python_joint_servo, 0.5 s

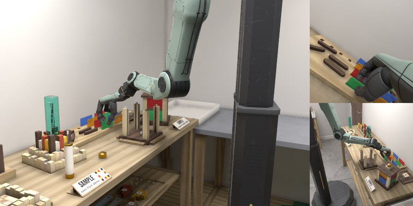R joints 52 12 78 33 -55 -48, 524 -392 38, 17 -5 -98, 95 -26 18, 16, tips 19 39 149, 31 74 150, 8 74 150, -13 48 79. Torso joints 834. Base. Camera -4 1083 467, 19 -96 -21, -98 -19 1
arm.servo_j([0.914, 0.215, 1.363, 0.576, -0.952, -0.838])
arm.gripper.move(0.016)
arm.move_thumb(0.019, 0.039, 0.149)
arm.move_index(0.031, 0.074, 0.150)
arm.move_middle(0.008, 0.074, 0.150)
arm.move_ring(-0.013, 0.048, 0.079)
torso.move(0.834)
base.move(0.000, 0.000, 0.000)

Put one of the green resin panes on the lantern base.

arm.servo_j([0.914, 0.214, 1.363, 0.575, -0.952, -0.837])
arm.gripper.move(0.003)
arm.move_thumb(0.020, 0.046, 0.149)
arm.move_index(0.031, 0.066, 0.150)
arm.move_middle(0.008, 0.067, 0.150)
